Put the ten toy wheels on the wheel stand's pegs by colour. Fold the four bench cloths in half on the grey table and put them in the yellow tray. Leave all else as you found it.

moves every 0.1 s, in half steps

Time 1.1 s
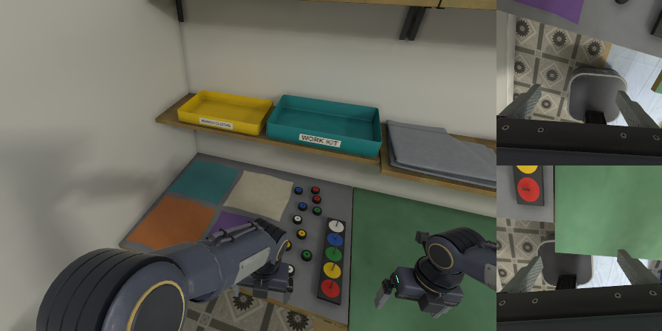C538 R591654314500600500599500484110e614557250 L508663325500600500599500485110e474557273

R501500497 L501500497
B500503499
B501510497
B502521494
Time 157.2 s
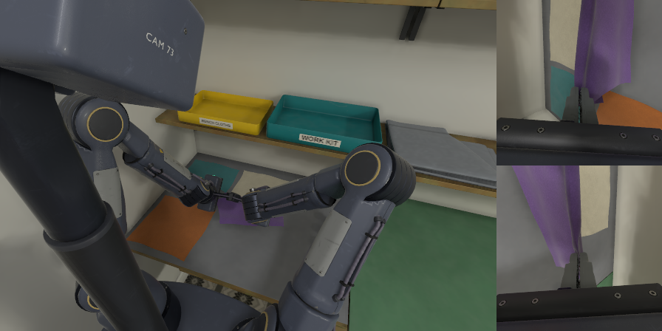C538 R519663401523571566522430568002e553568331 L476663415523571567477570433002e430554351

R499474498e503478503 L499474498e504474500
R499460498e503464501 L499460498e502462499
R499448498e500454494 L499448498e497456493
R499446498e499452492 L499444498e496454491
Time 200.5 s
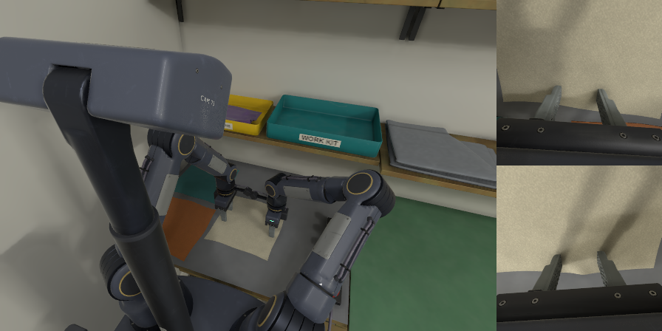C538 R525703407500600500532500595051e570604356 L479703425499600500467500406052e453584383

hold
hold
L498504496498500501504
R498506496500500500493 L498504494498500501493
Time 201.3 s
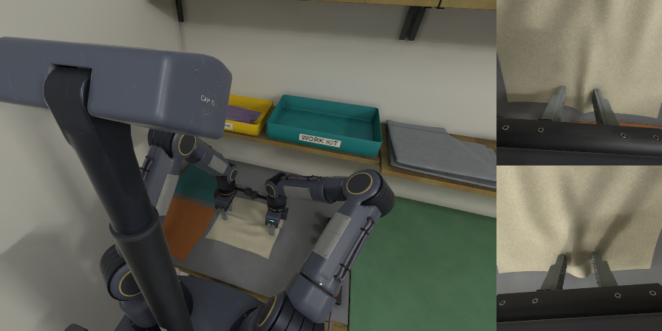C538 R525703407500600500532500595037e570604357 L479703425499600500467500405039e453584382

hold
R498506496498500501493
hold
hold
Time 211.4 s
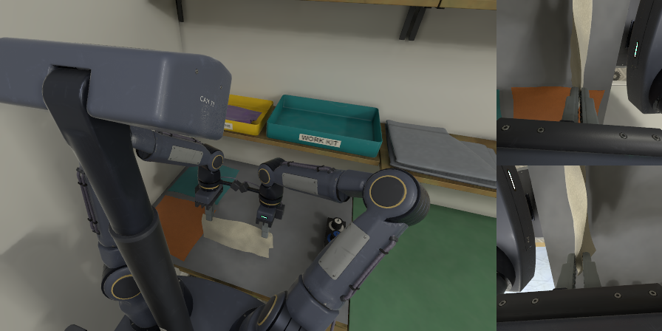C538 R514670376495599484532517593009e568583333 L468670392495599484468483407003e427565356

hold
hold
L499498498
hold
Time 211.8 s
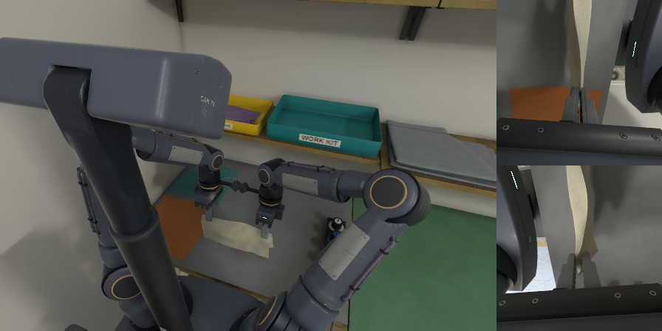C538 R514670376494599484532517593009e568583333 L468670392495598483468483407003e427565356

hold
hold
hold
hold
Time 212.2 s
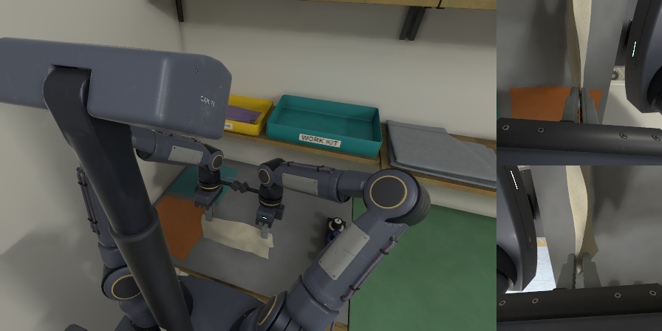C538 R514670376495599484532517593009e568583333 L468670392495598483468483407003e427565356

hold
hold
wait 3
R501502502 L501502502
R503504507 L502504506
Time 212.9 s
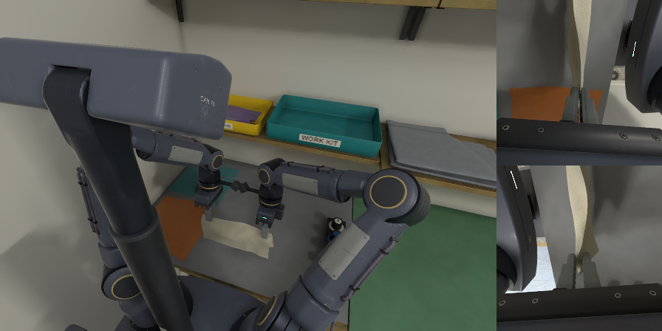C538 R514670376495599484532517593009e568583333 L468670392495598483468483407003e428565356

R505508513 L504508514
R509512516 L505512517
R511516521 L507516523
R513518525 L507520527503500501500
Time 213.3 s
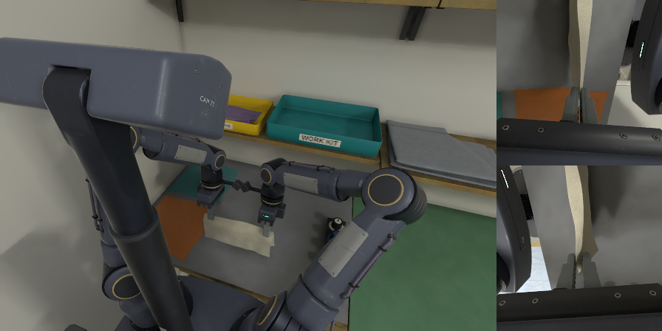C538 R516673380494599484532517593009e569585336 L469672396495598483468482407003e432567359

R510520524 L506520526
R510522524499500498500 L506520526500498500500
R510524524497500499500 L508522525498498501500
R507522523496500502500e511530530 L507524523496500502500
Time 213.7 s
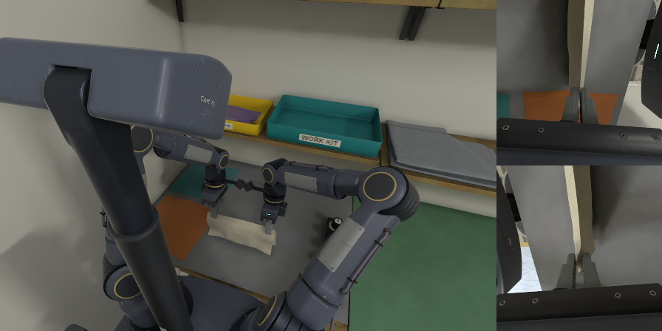C538 R518677385495598483532518593009e569589341 L471677402494598483469482407003e437569364

R509524522496500502500e511530530 L507524521496500502500
R508524520496500502500 L505524522496500502500
R507524521496500502500 L506524524496500502500
R507524521496500502500 L507524521496500502500
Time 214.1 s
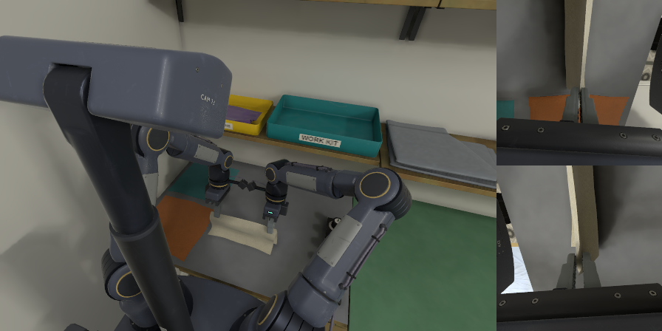C538 R520683390493598479532522592009e571595347 L473683407493598480469478407003e443573371

R509524522496500502500 L507524521496500502500
R508524520496500502500 L507524521
R507524521496500500500 L507524523496500500500
R507524521496500500500 L507524521
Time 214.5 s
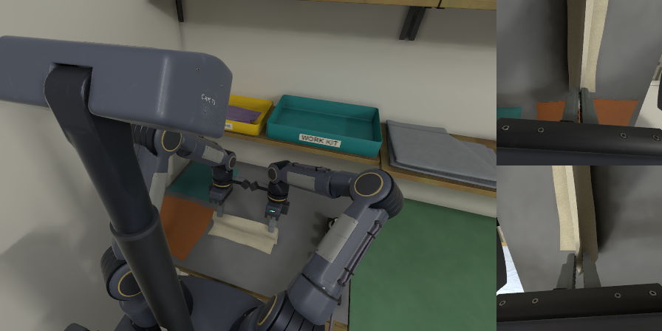C538 R522688395492597476531525592009e571600353 L474688412492597477469475408003e447577377

R507526523496500502500 L506526524496500502500
R508524520496500502500 L507524521494500502500
R508524520491500504500 L506522519489500505500e528536531
R506522519484500504500 L506522519485500506500
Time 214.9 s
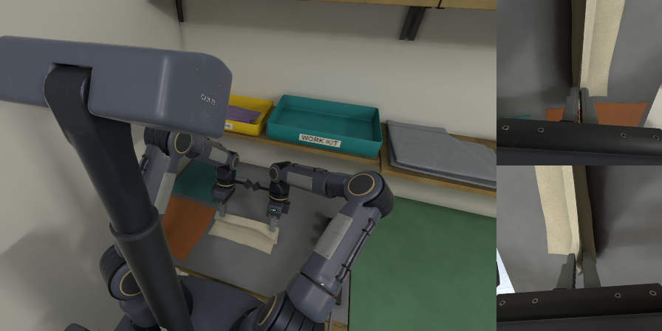C538 R524694400490595472531530590009e571607358 L476693416490595472470470410003e452584384

R506522519481500506500 L506524519483500505500
R505522517481500506500 L506522519481500506500
R506520515483500505500 L502518516482500508500
R505516513484500504500 L504516514483500507500
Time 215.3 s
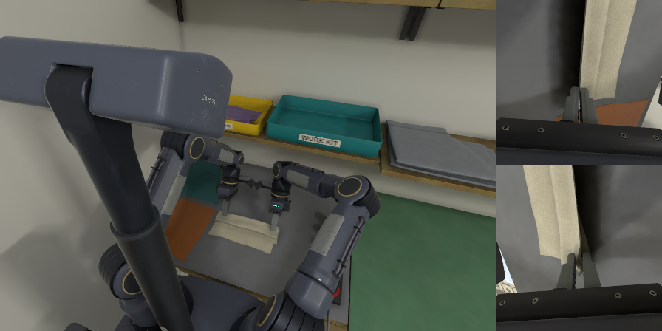C538 R525699404486590458529544585009e568616365 L477698421486590459472456415003e457594392

R504510509489500505500 L502512510488500503500
R502506506493500503500 L500508506492500501500
R501502502
hold
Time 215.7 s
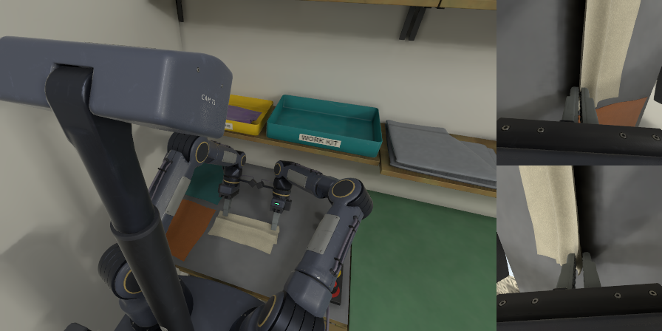C538 R526700406484587453528550582009e567621368 L478700422484587453472450418003e458600396

hold
hold
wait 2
Re500512500 L499498498e503508497
R499496498e499518498 Le500514494
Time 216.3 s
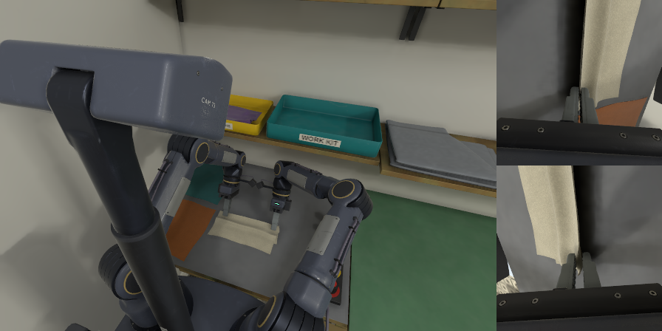C538 R526701406484587453528550582009e567621368 L478700422484587453472450418003e459600396

Re498520496 Le497518493
Re497518497 L499496498e496520491
Re496520495 Le494522492
Re496522495 Le492524490
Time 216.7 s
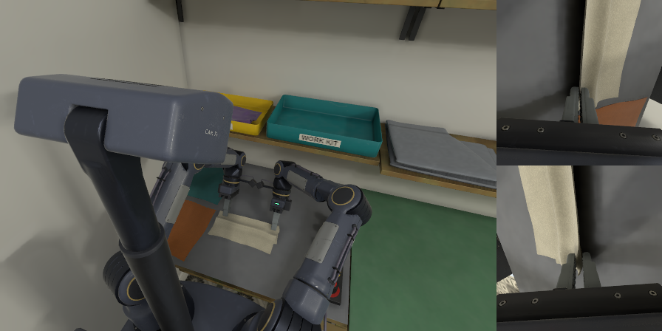C538 R526700406484587453528550582009e567625366 L478700422484587453472450418003e457604393

R499498498e496524495 Le492524492
Re496524495 Le494526492
Re495522498 Le494524492
Re495520498 Le495522493
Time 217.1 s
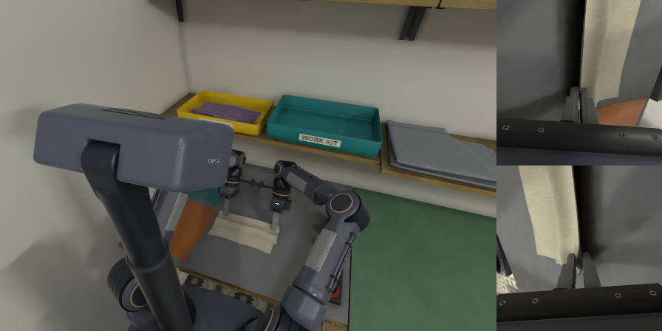C538 R526700406484587453528550582009e567629365 L478700422484587453472451418003e455608391

R499500498e496518500 L499500498e498520496
Re496514502 Le499516498
hold
hold
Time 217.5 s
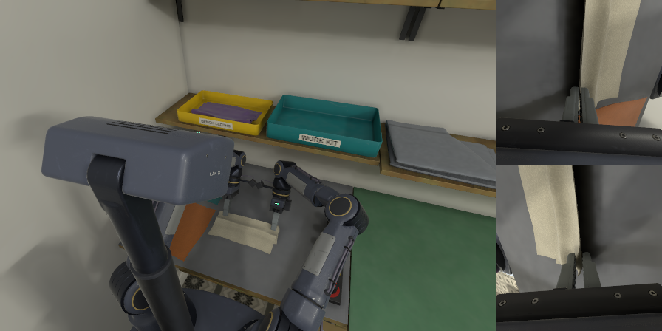C538 R526700406484587453528550582009e566631364 L478700422484587453472450418003e455610389

R501500497498500501500
R501500497
hold
hold
R500498500 L498500501
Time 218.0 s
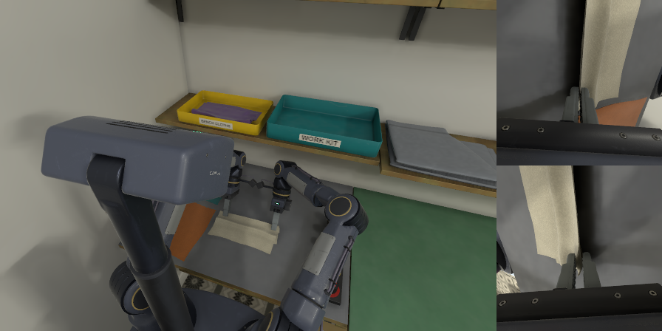C538 R526700406484586452528551582009e566632364 L478700422484587453472450418003e455610390

R501498502 L499498503498500501500
R500498506 L500498506
R502498510497500499500 L502498510498500501500
R505496513 L504496514496502502500
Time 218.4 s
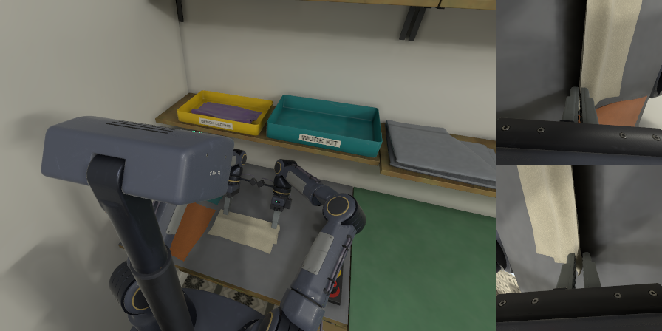C538 R526700408484586451528551581009e565632365 L478700424484586452473449419003e455612391

R506496515498500501500 L506496515
R505496517498502501500 L507498517496500502500
R505498517 L505500517
R506500519498500501500 L505500517498500501500
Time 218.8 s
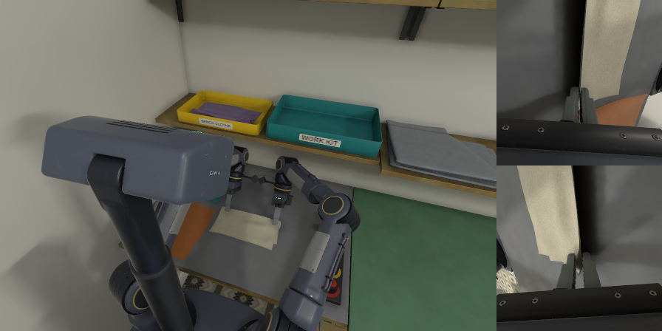C538 R528700412483585450528553580009e563635368 L480700428483585450473447420003e457617394

R508500518 L505500517498500501500
R507502517498500501500 L505502517
R506502515 L504504516498500501500
R505502511 L502502510
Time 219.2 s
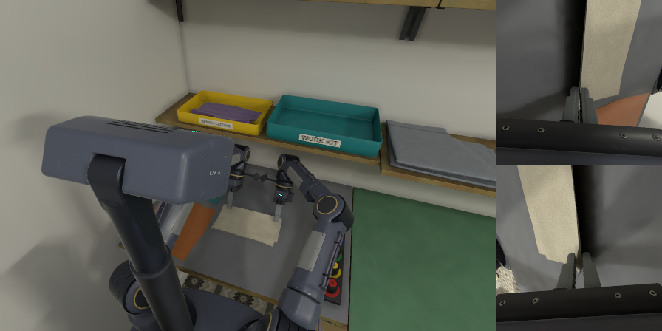C538 R529700416482584449528554580009e560638371 L481700432482584448473445421003e458621397

R502500506 L500500506
R501500502 L502500504
hold
hold
R499498498500500500510 L497498497500500500508
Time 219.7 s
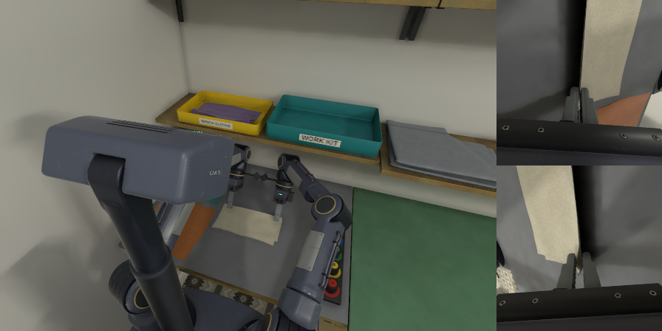C538 R529700417483584449528554580009e560639372 L482701433482584448473445421003e459623398

R498494496498500501506 L498496494
R498492494498498501512 L497494493502500499516
R497494493 L496494491
R497496493500500500509 L496494491500500500512
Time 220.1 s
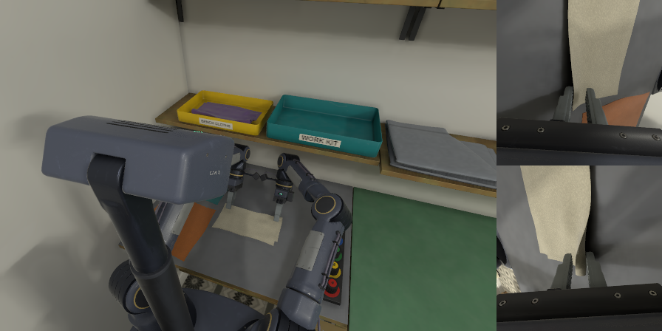C538 R529699416483584448527555579017e560638372 L481700432483584449473446420019e458621397

R498496494 L499494492
R499496498500500500514 L499494498500500500504
R500496504 L501494502
R501498508 L502496506
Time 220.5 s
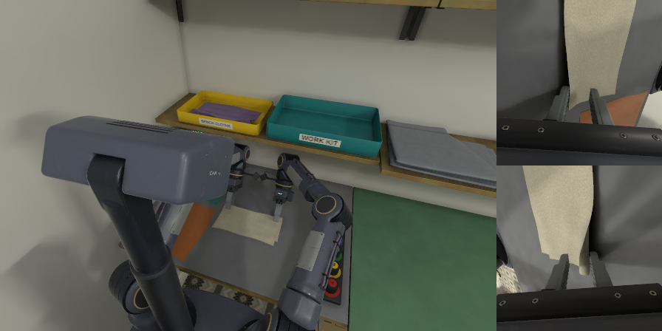C538 R529699416482584448527555579029e559638372 L481699432482584449473446420030e458620397

R505498511 L504498509
R505498511 L503500512
R505500511 L504500514
R503500512 L505498511
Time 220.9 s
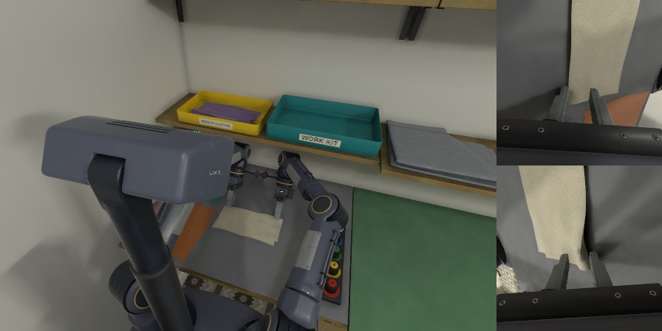C538 R530699419482584448527555579029e557640373 L482699434482584448473446421030e459623398

R501498508 L503498507
R502498504 L502500504
hold
L500498500
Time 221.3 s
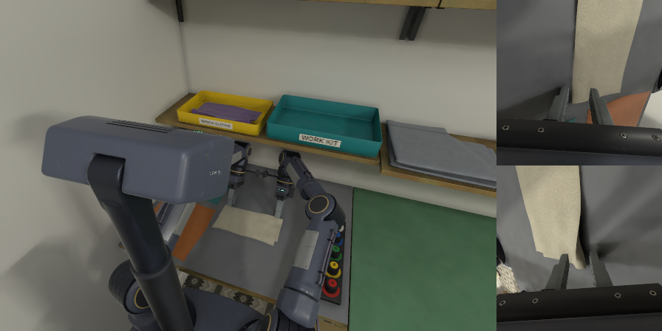C538 R530699420482584448527555579029e556641374 L483699436482584448473446421030e459625399

hold
hold
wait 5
R497498497504500498528 L498498496504500498528
R495498493509500496500 L497498493507500497500
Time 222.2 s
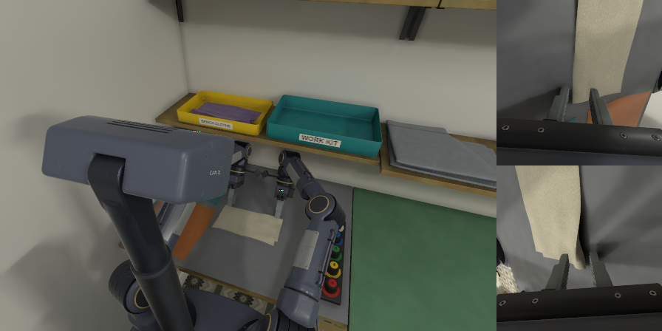C538 R530699420483584449527554580029e556640374 L483699436483584449473446420030e459624399

R495498489515500494500 L498498490513500495500
R495496487521500493500 L497498488519500494500
R493498488525500492500 L496498486525500492500
R491500489527500491500 L496498486528500490500
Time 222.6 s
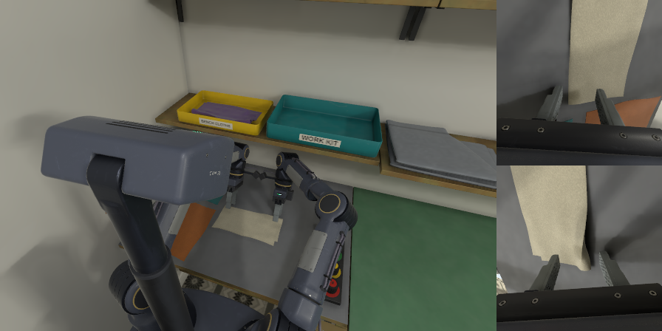C538 R529699418487591461529541586057e561632368 L482699434487591461471459414055e456614393

R491498489528500490500 L497498488530500489500
R496502491530502489500e523464462 L499500492530500489500
R498504494529502492500 L498504494528500490500
R498504496529500492500 L498506496527500491500e489466463
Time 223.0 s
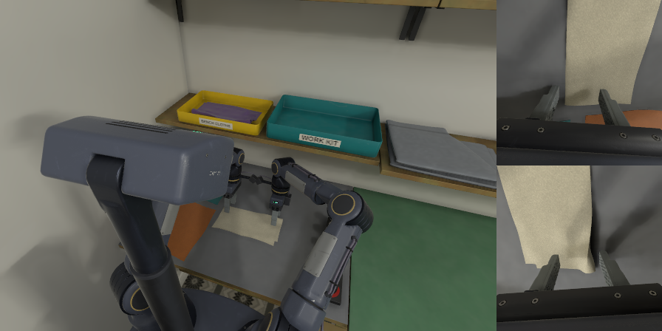C538 R528700416494598481532520593057e566624359 L482699432494598481468480407058e451603383

R498504496527500491500 L499506498527500491500
R498504496521500493500 L499504498523500493500
R499504498515500494500 L499502498516500496500
R499502498511500495500 L499500498511500495500
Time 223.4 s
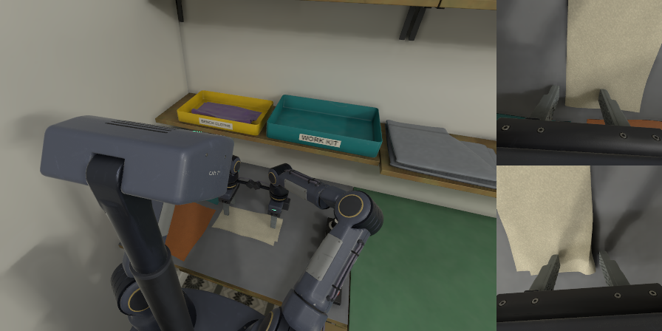C538 R528701416499600498532502595057e567618354 L482701432499600498468497405058e449598377

hold
hold
hold
L499500498
R499500498 L499502498
